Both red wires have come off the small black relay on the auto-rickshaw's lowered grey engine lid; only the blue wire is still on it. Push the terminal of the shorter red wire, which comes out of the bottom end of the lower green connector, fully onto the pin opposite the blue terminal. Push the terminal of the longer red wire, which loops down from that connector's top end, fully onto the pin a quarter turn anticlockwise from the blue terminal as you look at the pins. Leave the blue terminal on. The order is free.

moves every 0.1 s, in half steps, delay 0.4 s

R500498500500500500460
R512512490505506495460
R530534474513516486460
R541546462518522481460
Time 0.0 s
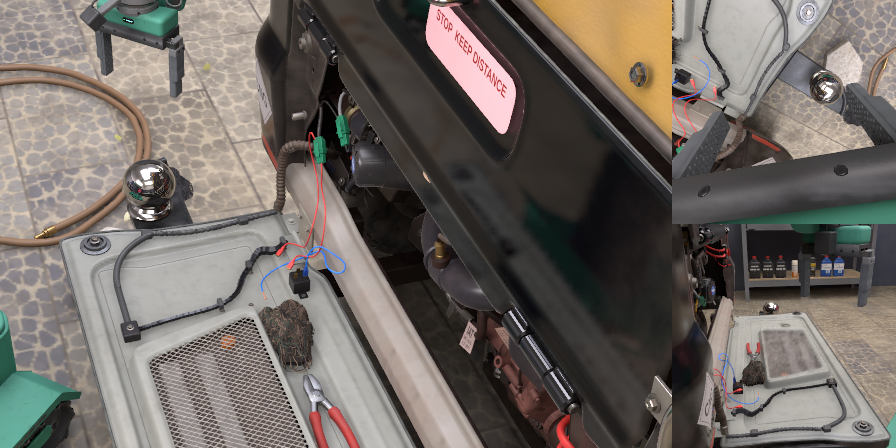C540 R445733609499600500410499543110e417616592

R545548460519524477463
R545548458519524477500
R543550458519524479500
R547550459519526477500
R546550456517524477500
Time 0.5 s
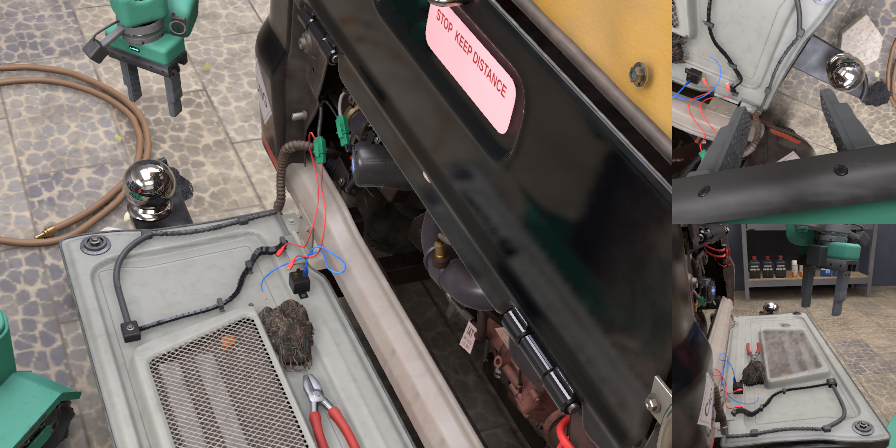C540 R452741603510599509416504554051e421621585

R546548456517524477500
R546546456519524477500
R546548456519524477500
R546548456519524477500
R543550458519524479500
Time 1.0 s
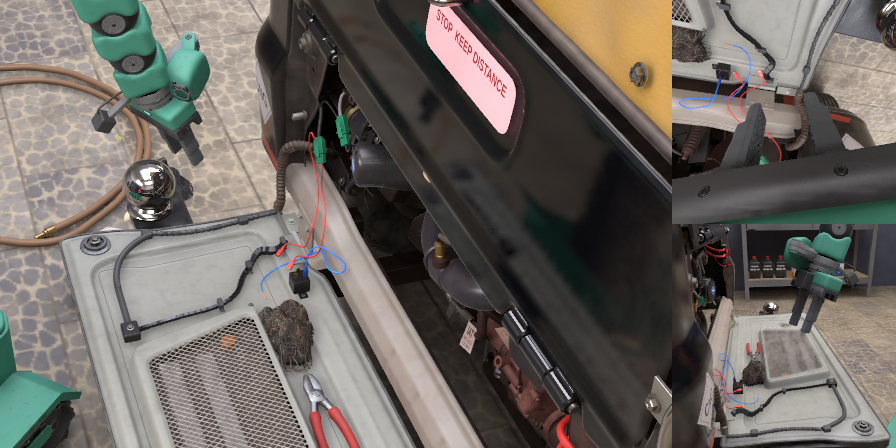C540 R465755592532592521432508573037e431635569

R542548458519524479500
R543548462516522481500
R545550469514520482500
R545552479511516486500
R545552489508510489500
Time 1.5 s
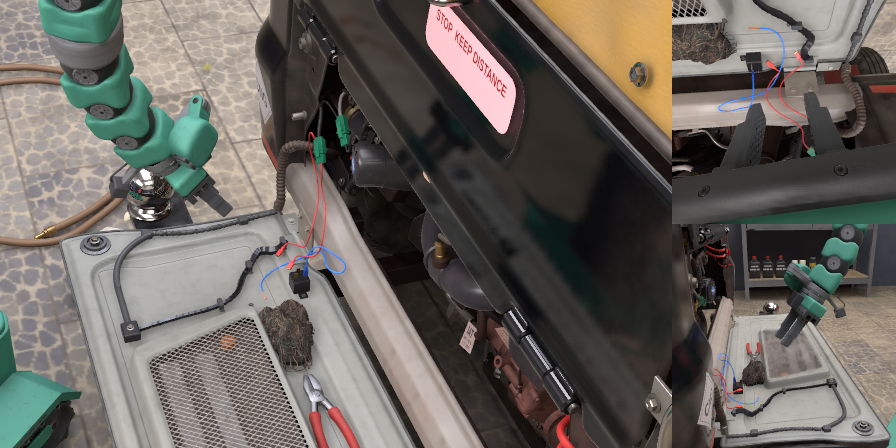C540 R478769581555579526451505587037e439657546

R543552499504506493500
R543554507501504496500
R544554515
R546556516
R534540513
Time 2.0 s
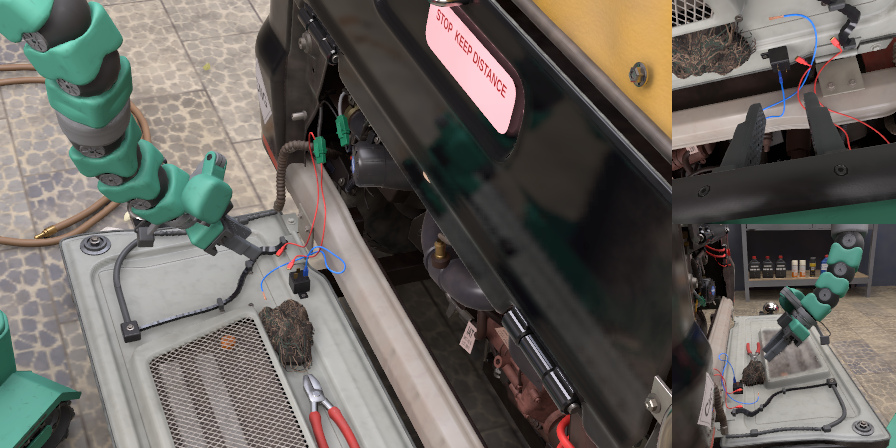C540 R490784576567569526464500593037e441680536

R515516505
hold
hold
hold
hold
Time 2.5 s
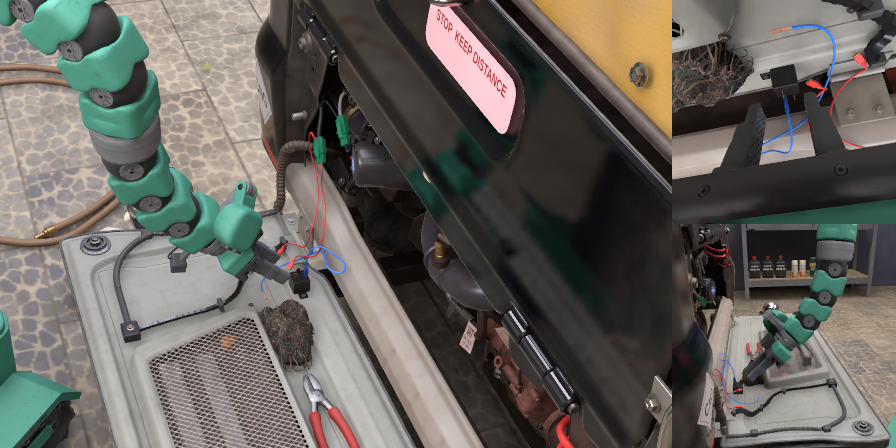C540 R501797579568569525465500594037e447692549

hold
R500496500
hold
hold
R502500500500500500496
